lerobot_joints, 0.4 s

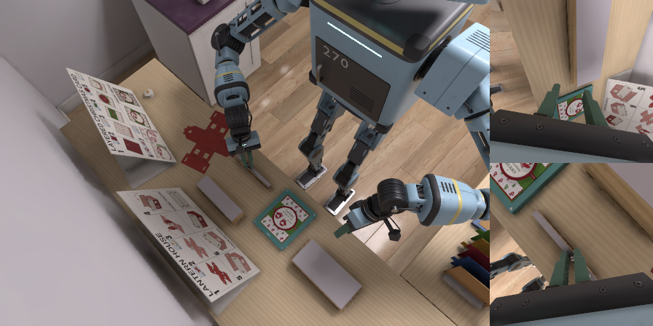R joints 47 37 -63 104 -128 66 -4, 424 -111 843, 20 37 -91, 87 -49 0, 11. L joints 26 64 -39 129 40 -65 -53, 395 288 922, 50 -16 -85, 81 -26 53, 40. Torso joints 514. Camera 705 331 1974, -22 -36 -91, -73 68 -10
{"right_j1.pos": 47.2, "right_j2.pos": 37.3, "right_j3.pos": -63.3, "right_j4.pos": 104.4, "right_j5.pos": -127.7, "right_j6.pos": 66.3, "right_j7.pos": -4.3, "right_grip.pos": 10, "left_j1.pos": 25.5, "left_j2.pos": 64.4, "left_j3.pos": -38.8, "left_j4.pos": 128.9, "left_j5.pos": 40.2, "left_j6.pos": -65.0, "left_j7.pos": -52.9, "left_grip.pos": 36, "t1.pos": 513.8}

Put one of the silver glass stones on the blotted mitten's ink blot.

{"right_j1.pos": 47.2, "right_j2.pos": 37.3, "right_j3.pos": -63.3, "right_j4.pos": 104.4, "right_j5.pos": -127.6, "right_j6.pos": 66.4, "right_j7.pos": -4.3, "right_grip.pos": 7, "left_j1.pos": 25.5, "left_j2.pos": 64.4, "left_j3.pos": -38.7, "left_j4.pos": 128.9, "left_j5.pos": 40.2, "left_j6.pos": -65.0, "left_j7.pos": -52.9, "left_grip.pos": 36, "t1.pos": 513.8}
